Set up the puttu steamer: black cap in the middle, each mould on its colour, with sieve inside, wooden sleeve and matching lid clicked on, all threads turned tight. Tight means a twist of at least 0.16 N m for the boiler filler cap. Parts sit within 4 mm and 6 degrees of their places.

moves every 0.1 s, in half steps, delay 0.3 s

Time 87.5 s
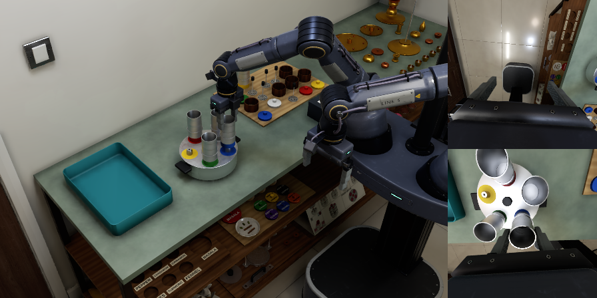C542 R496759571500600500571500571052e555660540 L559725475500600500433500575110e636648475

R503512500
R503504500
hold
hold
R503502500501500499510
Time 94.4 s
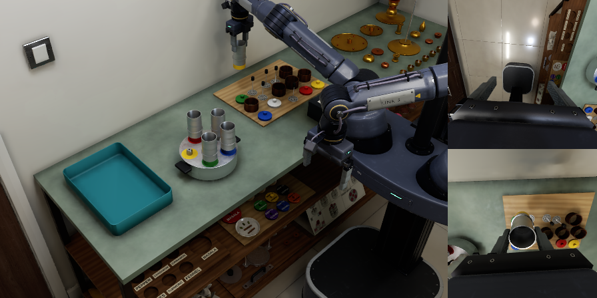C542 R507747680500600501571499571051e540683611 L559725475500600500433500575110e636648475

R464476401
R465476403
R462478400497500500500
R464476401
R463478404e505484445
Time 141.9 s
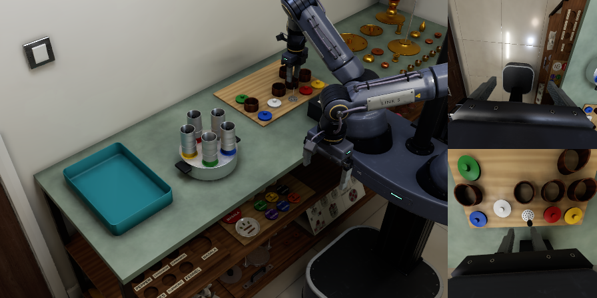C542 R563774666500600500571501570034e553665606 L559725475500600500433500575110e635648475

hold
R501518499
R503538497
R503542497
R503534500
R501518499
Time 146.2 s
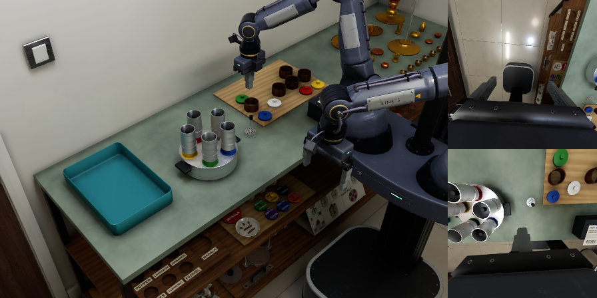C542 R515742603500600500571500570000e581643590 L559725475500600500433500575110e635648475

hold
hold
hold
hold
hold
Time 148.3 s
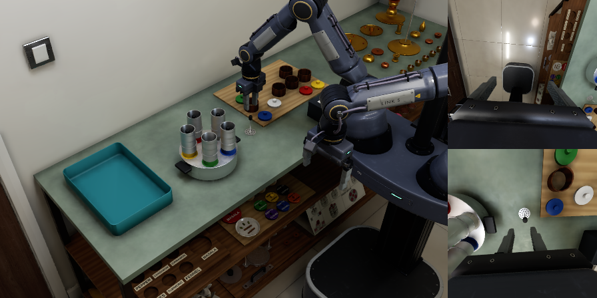C542 R517773616500600500571500570034e555654582 L559725475500600500433500575110e636648475

hold
R502518496
R502538496
R501540499
R501532499
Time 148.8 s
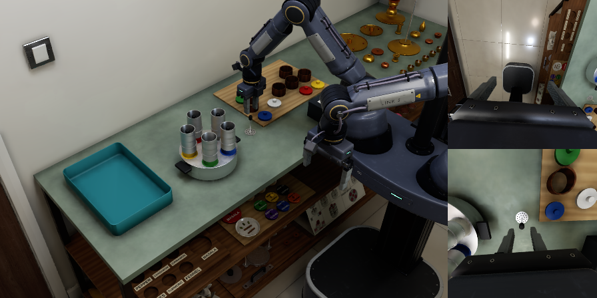C542 R518778618500600500571500570034e551657583 L559725475500600500433500575110e636648475

R503516500
hold
R503498500
hold
R501498499500500500466
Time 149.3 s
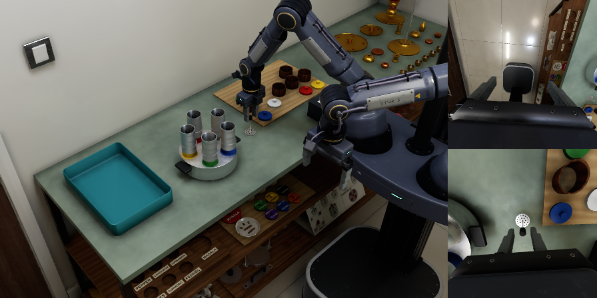C542 R517787617500600500571500571034e546662585 L559725475500600500433500575110e636648475

hold
hold
hold
hold
hold
R503494500
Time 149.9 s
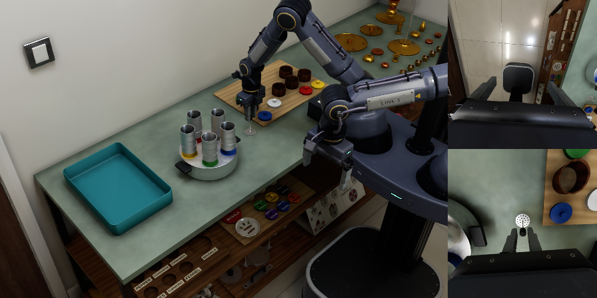C542 R517787617500600500571500571014e546662585 L559725475500600500433500575110e636648475

R503470500
R503442500
R503414500
R501400499
R498396491
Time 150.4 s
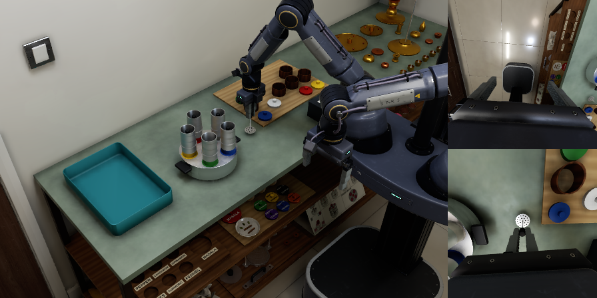C542 R517783617500600500571500571012e547661584 L559725475500600500433500575110e635648475

R491398481
R480410462
R468424446
R462428435
R459432429
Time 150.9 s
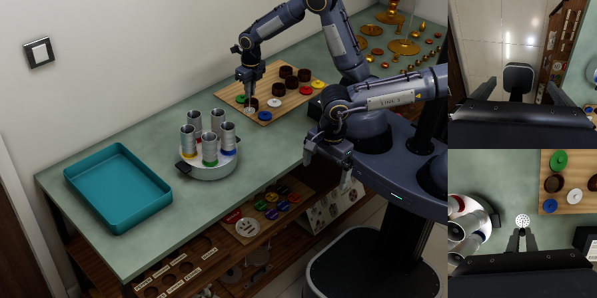C542 R516756614500600500571500570012e566648583 L559725475500600500433500575110e635648475

R457440424
R455454422
R450468416
R449484415
R449490412
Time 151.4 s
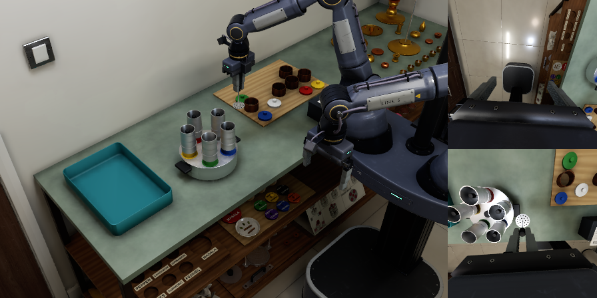C542 R504739596500600500571500570012e573644583 L559725475500600500433500575110e635648475

R448490410
R448490410e459524438
R450490413
R456492426
R467494444
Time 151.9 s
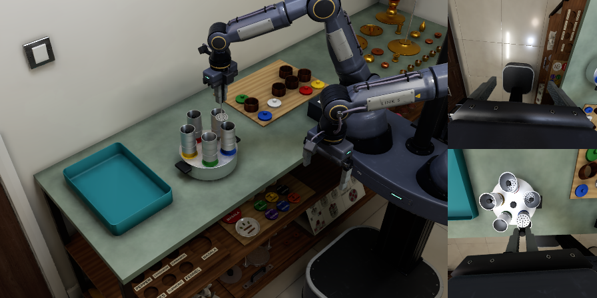C542 R489735572500600500571500570012e564648571 L559725475500600500433500575110e635648475

R484496469
hold
R503496500
hold
R503500500
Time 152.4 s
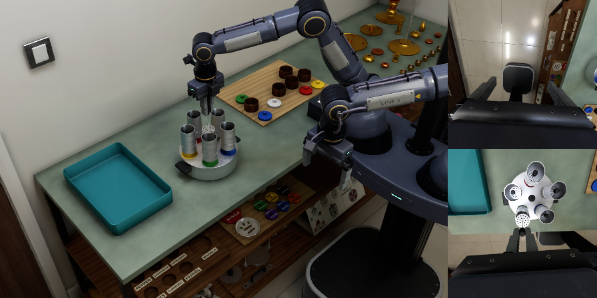C542 R480734557500600500571500570012e556654559 L559725475500600500433500575110e636648475

R504520499
R504542499
R503548500
R503550500
R504560502
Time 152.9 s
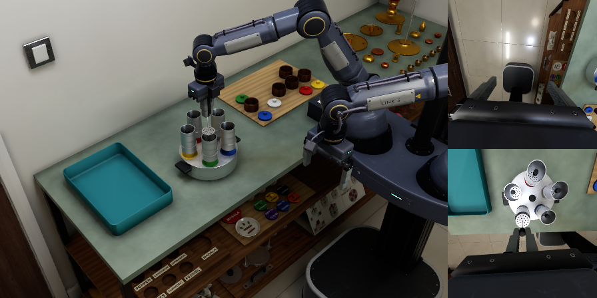C542 R480737557500600500571500571012e555654559 L559725475500600500433500575110e636648475

R504570502
R504572499
R501560499
R503542500
R503526500
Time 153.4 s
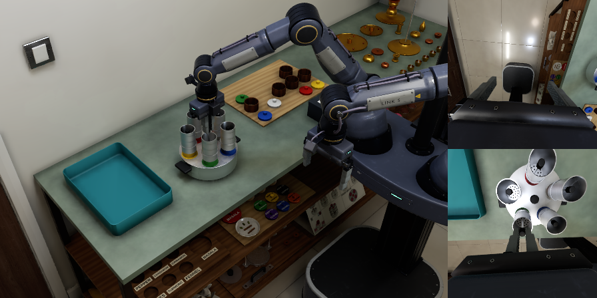C542 R480754557500600500571500571012e550658556 L559725475500600500433500575110e636648475

R503510500
hold
R504498499
hold
R503498500500500500510
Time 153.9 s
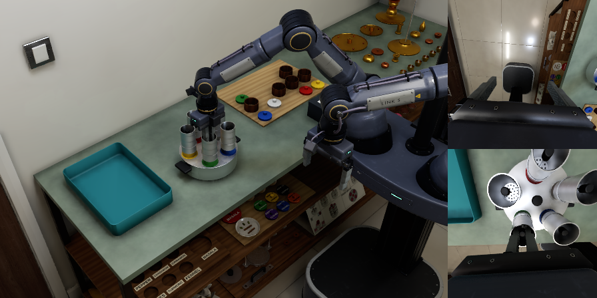C542 R480763557500600500571500570012e546662555 L559725475500600500433500575110e636648475

R503498500500500500506
hold
hold
hold
hold
hold
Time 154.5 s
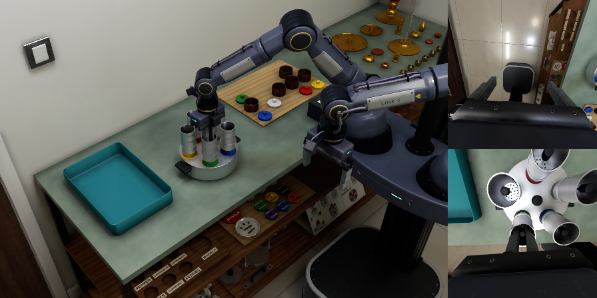C542 R480763557500600500571500570019e546662555 L559725475500600500433500575110e636648475

hold
R503468500
R505440506500500500506
R521436532500504500500
R537452560500510500512
R549476580500512500500
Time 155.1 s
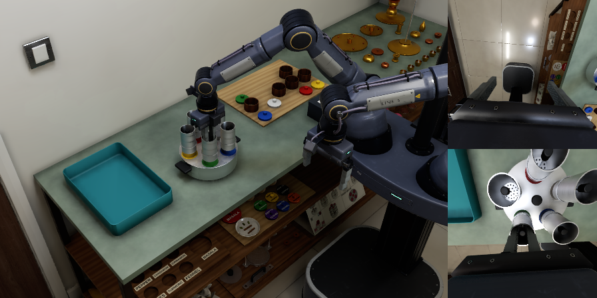C542 R480761557500600500571500570018e547661555 L559725475500600500433500575110e636648475

R555498590500512500513
R558508596500512500500
R555508593500512500507
R555508593501512499500
R556510594501514499505
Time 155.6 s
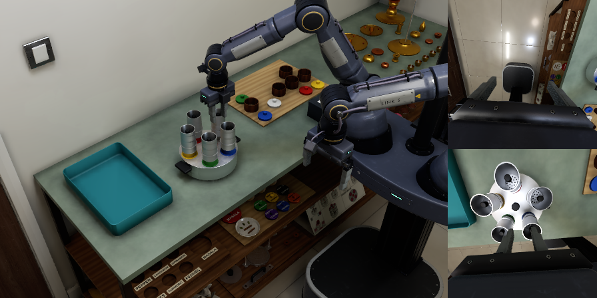C542 R490751574500600500576500565037e557652566 L559725475500600500433500575110e636648475

R555512593500514500500
R554516591500512500503
R555524593500512500500
R554532591500512500503
R551534588501512501500
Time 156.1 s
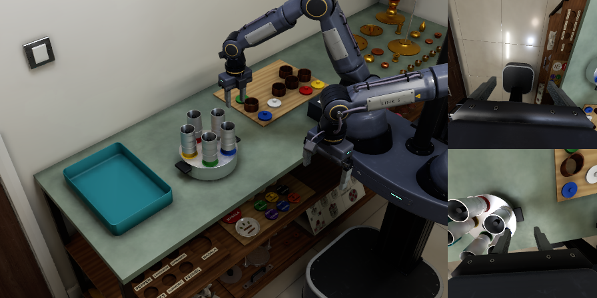C542 R504755599500600500584500555049e563649577 L559725475500600500433500575110e636648475

R554534588503514500504
R553534587501512499500
R554534588500512500503
R552534590500512500500
R554534591500512500503
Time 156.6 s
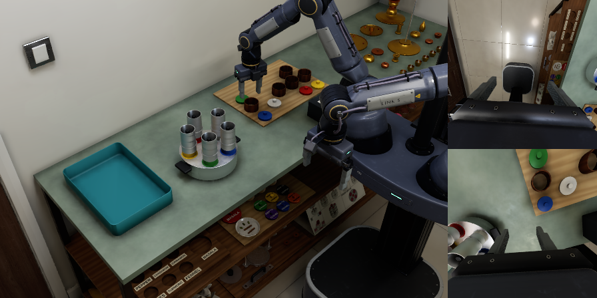C542 R518763624500600500590500544059e560651584 L559725475500600500433500575110e635648475

R552534590500514500500
R553534587501514501503
R554536588501512501500
R554534588500512500503
R552534590500514500500e482558561
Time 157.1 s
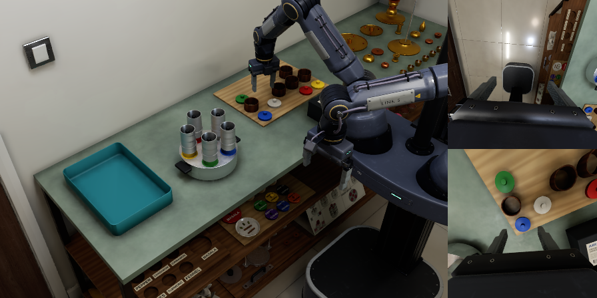C542 R532773649500600499594500533065e552661596 L559725475500600500433500575110e636648475

R551534585501512501500
R546528574503510500500
R539522559501508499500
R521512532500504500500
R506504510501502501503
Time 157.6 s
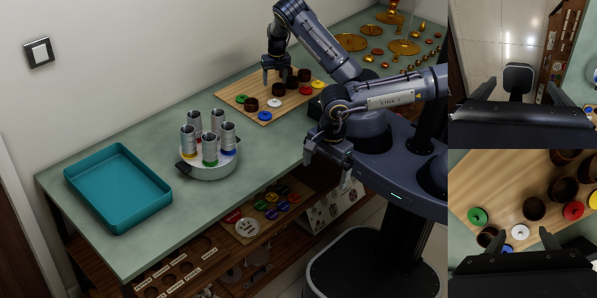C542 R546783673500600499598500522071e548675613 L559725475500600500433500575110e635648475

hold
R501496499500500500500
hold
hold
hold
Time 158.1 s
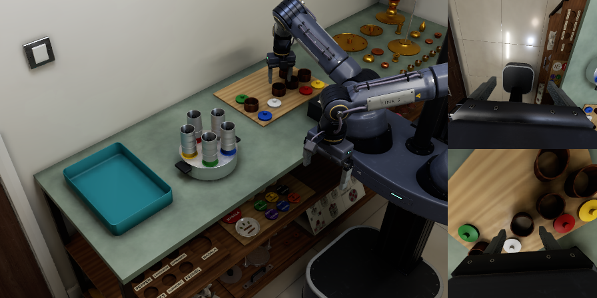C542 R550787681500600500598500518071e548680619 L559725475500600500433500575110e635648475

hold
R501524499
R501550499
R503554500
R503540500
R503522500
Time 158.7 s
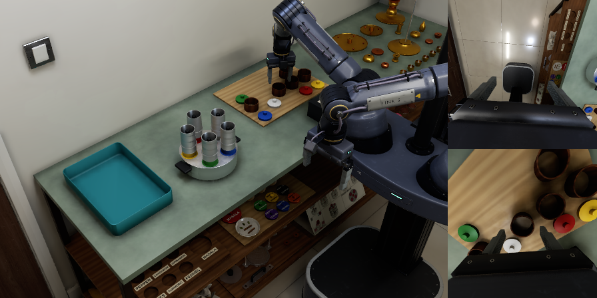C542 R550788681500600500598500518074e548681619 L559725475500600500433500575110e635648475

hold
hold
hold
R501498499500500500460
R501498499500500500460
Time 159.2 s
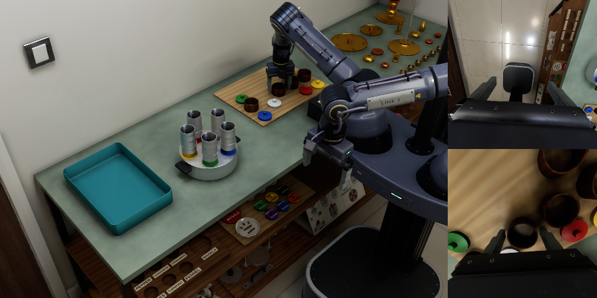C542 R550798681500600500598500518074e547687623 L559725475500600500433500575110e635648475

R503498500500500500460
hold
R503498500500500500460
R501498499500500500490
R501482499500500500490
R501456499500500500490
R498430494
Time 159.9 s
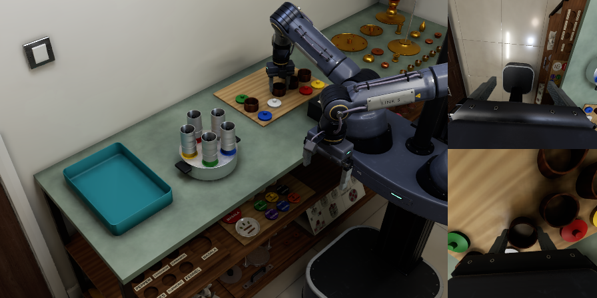C542 R550798681500600500598500518058e547687622 L559725475500600500433500575110e635648475

R492410485
R478414463500496500500
R461436438500494500500
R448456423500492500500
R444464419500490500500
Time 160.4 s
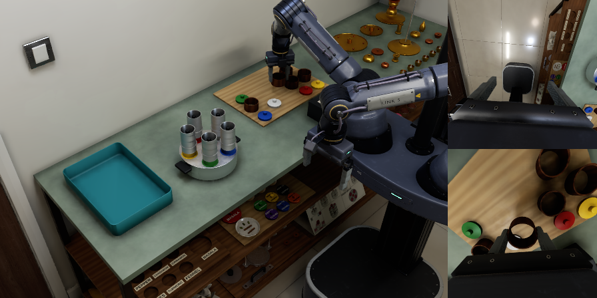C542 R549782679500600500598500518058e549678617 L559725475500600500433500575110e635648475

R446466417500492500500
R446466417499492501500
R444464416499492501500e511466445
R444464419500492500500e513470448
R443466417499492499500
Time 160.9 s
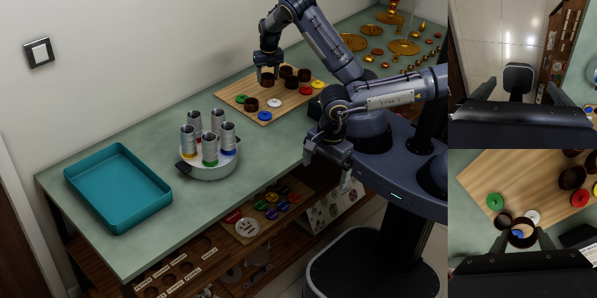C542 R534771657500600501597500526058e551663600 L559725475500600500433500575110e635648475

R447466419499492499500
R444464416499490501500
R443464414499490501500
R444464416500492500500
R445466420500492500500
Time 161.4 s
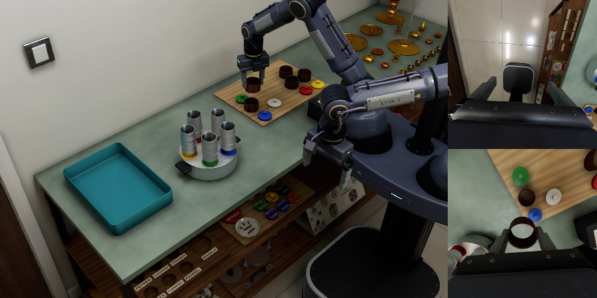C542 R518761635500600500594499534058e556655587 L559725475500600500433500575110e635648475

R444468419499492501500
R443470414499490501500
R444476416500490500500
R446482417500492500500
R448486420500492500500
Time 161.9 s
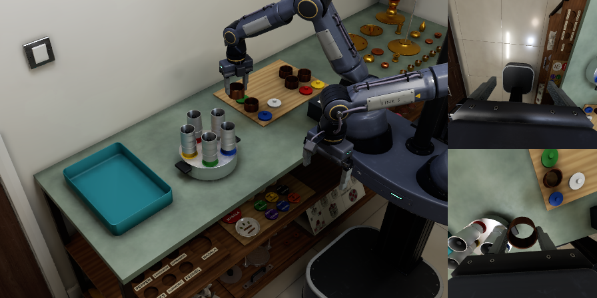C542 R502752612500600500591500541058e559651579 L559725475500600500433500575110e635648475

R457490434500494500500
R470492454499496501500
R488496481
hold
hold
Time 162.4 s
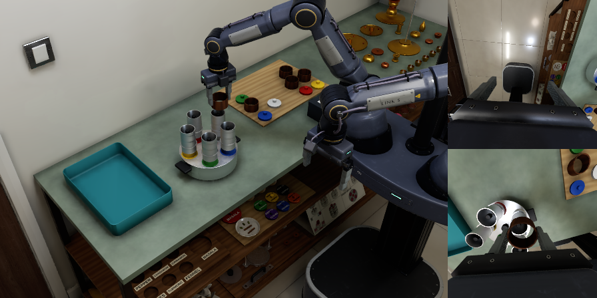C542 R488749591501600500588499548058e554653571 L559725475500600500433500575110e636648475

hold
hold
R506516500
R506532500
R504532502
R503522500
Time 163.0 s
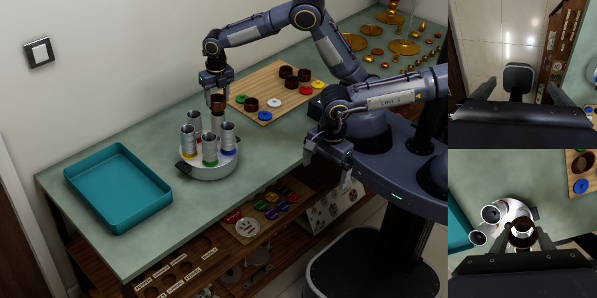C542 R487749590500600500588500548058e554654570 L559725475500600500433500575110e636648475

R503528500
R503540500
R503552500
R503558500
R503546500
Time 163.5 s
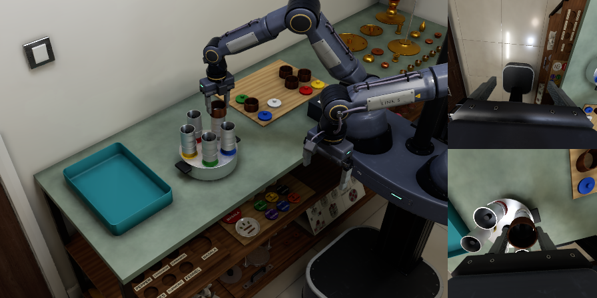C542 R487757590500600500588500548058e550657569 L559725475500600500433500575110e636648475

R503528500
R504512499
hold
R503500500
hold
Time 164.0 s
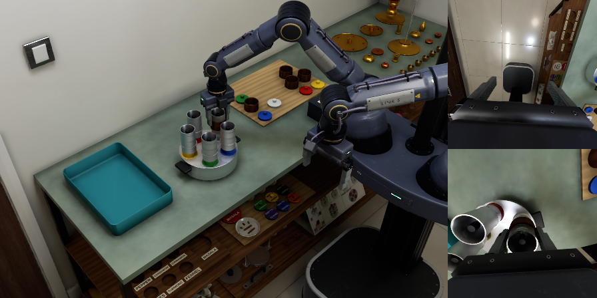C542 R487770590500600500588500548058e544662568 L559725475500600500433500575110e636648475

R503500500500500500511
hold
hold
hold
hold
hold
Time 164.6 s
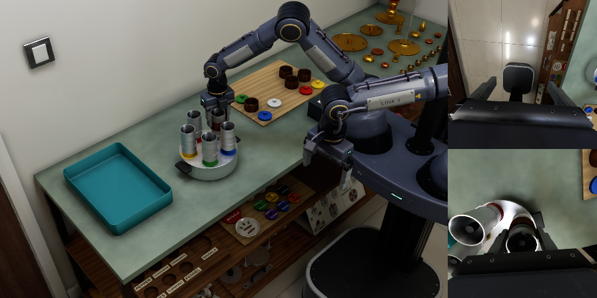C542 R487771591500600500588500548067e544662568 L559725475500600500433500575110e635648475

hold
R503468500e512488492
R503436500
R507414505
R514410519
R531442547
R548484575
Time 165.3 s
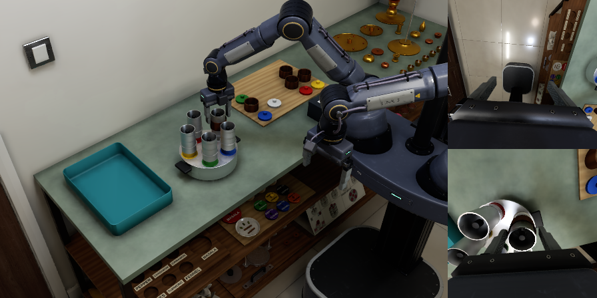C542 R487764590500600500588500548069e547659568 L559725475500600500433500575110e636648475

R554512588
R555520590
R554522588
R555524587
R555524587
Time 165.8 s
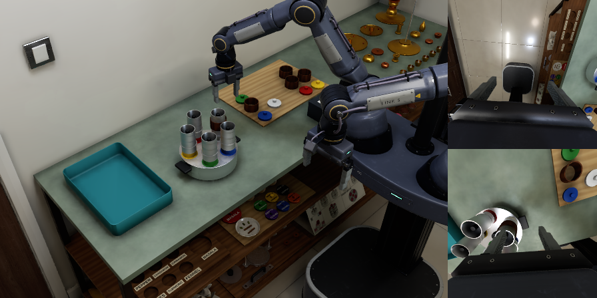C542 R496754605500600500588500548069e555653576 L559725475500600500433500575110e635648475

R555524587501500501503
R554524588
R553524587
R554526588
R557526589
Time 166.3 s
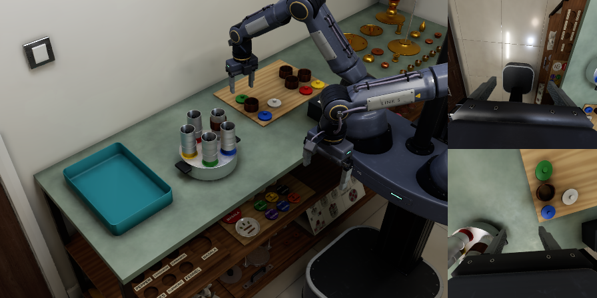C542 R511761630500600500588500548069e555655585 L559725475500600500433500575110e635648475

R555524587
R554524586
R553524587
R554524588
R554526588
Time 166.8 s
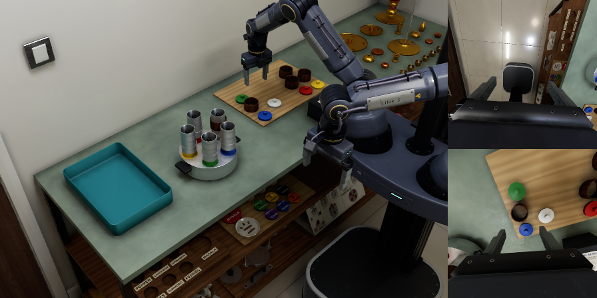C542 R525768654500600500588500548072e551662597 L559725475500600500433500575110e635648475

R555526587
R557524589
R553524587
R554524588
R555526590
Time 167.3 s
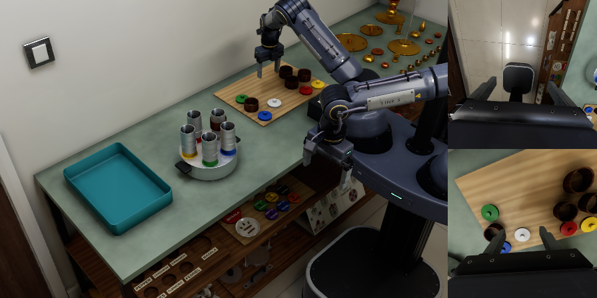C542 R539776678500600500588500548072e549674614 L559725475500600500433500575110e635648475

R555524587e526570563
R553524584
R546522574
R537516558
R521508530
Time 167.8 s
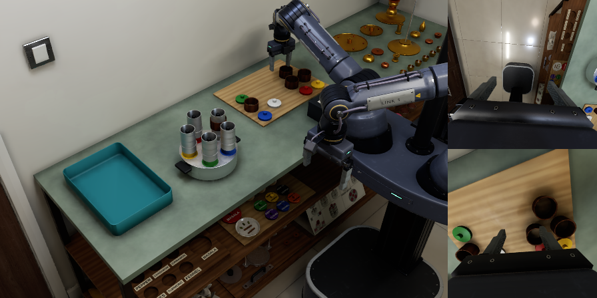C542 R553783702500600500588500548072e555690632 L559725475500600500433500575110e635648475

R508502509
hold
hold
R500522500
R501548501
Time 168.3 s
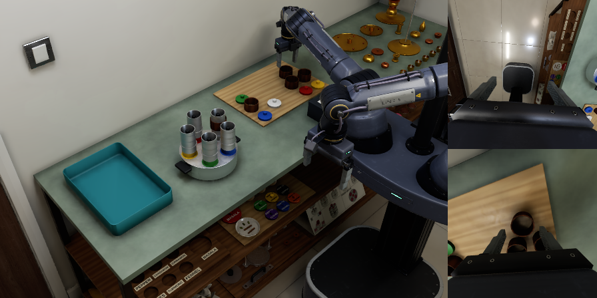C542 R561787715500600500588501548072e562702641 L559725475500600500433500575110e636648475

R503554500
R501540499
R500520497
hold
hold
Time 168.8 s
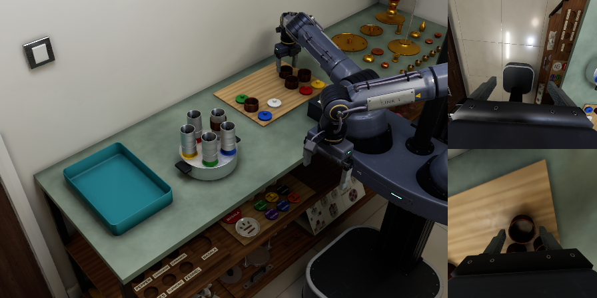C542 R561795715500600500588500548072e563707643 L559725475500600500433500575110e635648475

hold
R501498501500500500460
R503498500500500500460
R501498499500500500460
hold
hold
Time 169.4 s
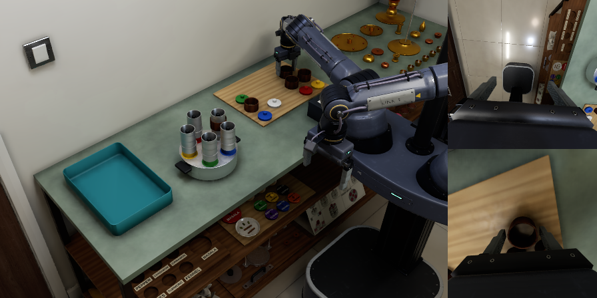C542 R561798715500600500588500548072e563708643 L559725475500600500433500575110e636648475

hold
R503498500500500500460
R503498500500500500490
R503482497500500500490
R501454499500500500490
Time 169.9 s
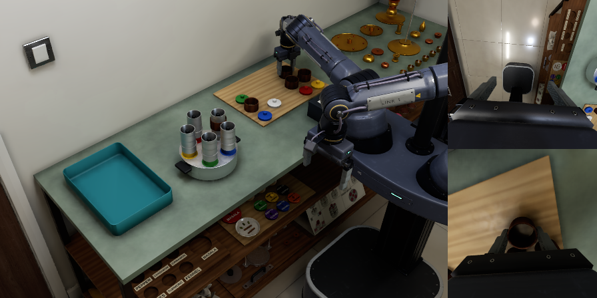C542 R561798715500600500588500548058e563708643 L559725475500600500433500575110e636648475

R496430493
R490412482
R474418462
R457444436
R444464421
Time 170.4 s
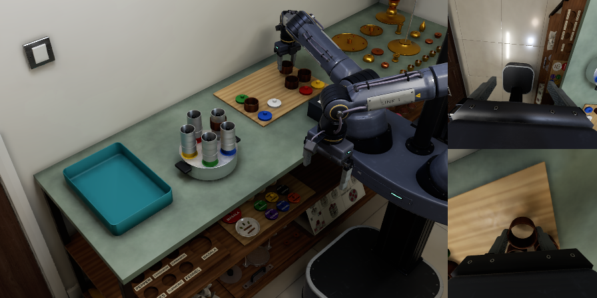C542 R561789715500600500588500548058e562703641 L559725475500600500433500575110e636648475

R441474418500498500500
R440476417e463450434
R442474416
R440474417
R441474418
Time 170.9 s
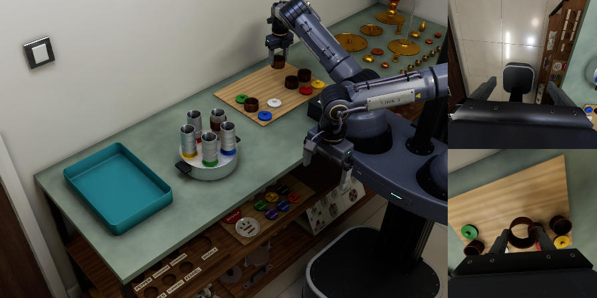C542 R548775698500600500587500549058e554684627 L559725475500600500433500575110e636648475

R441476418
R443476417499498499500
R442474416
R440474417
R441474418
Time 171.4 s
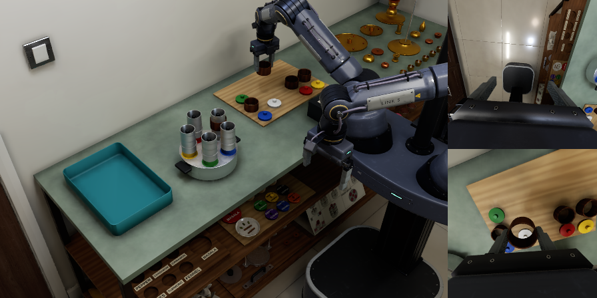C542 R531768676500600500587500549058e548671609 L559725475500600500433500575110e635648475

R443476420
R440474417499498501500
R440474417
R443474417
R443476417
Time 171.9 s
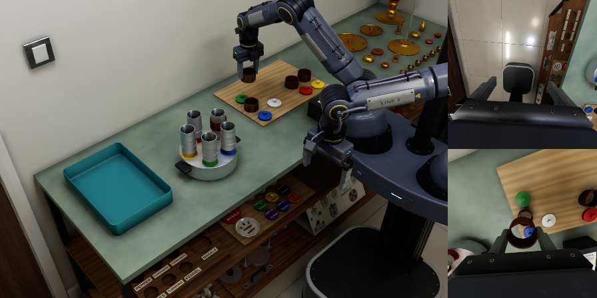C542 R514762653500600500587499550058e549662595 L559725475500600500433500575110e635648475

R440474417
R440474417500498500500e490500458
R443476417
R439478415
R441482418
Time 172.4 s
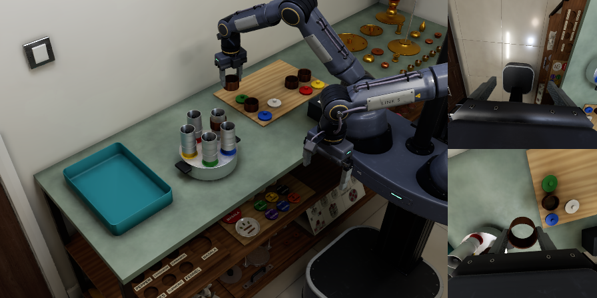C542 R497755630500600500587500550058e549659585 L559725475500600500433500575110e635648475

R440484414
R439488413
R440490417501498501500
R445490423
R456492435
